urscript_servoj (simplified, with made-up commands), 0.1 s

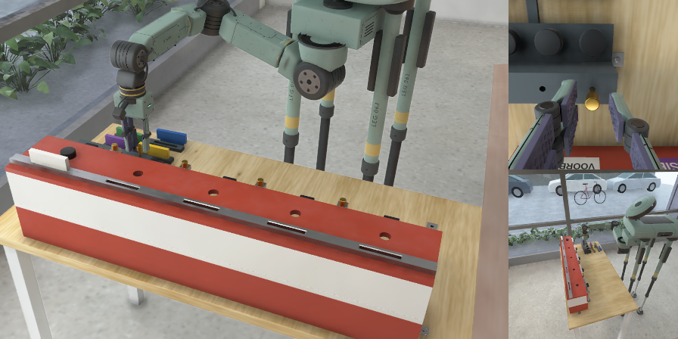R joints 91 106 -88 101 -74 89 -3, 613 -316 886, 0 0 -100, -22 97 0, 31. Torso joints 607. Base. Camera 1514 627 1679, -69 -45 -56, -55 83 2
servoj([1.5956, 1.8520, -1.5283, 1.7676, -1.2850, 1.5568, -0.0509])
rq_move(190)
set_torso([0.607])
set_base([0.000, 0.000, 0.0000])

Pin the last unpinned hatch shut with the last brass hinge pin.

servoj([1.5954, 1.8498, -1.5301, 1.7689, -1.2872, 1.5541, -0.0498])
rq_move(254)
set_base([0.000, 0.000, 0.0001])
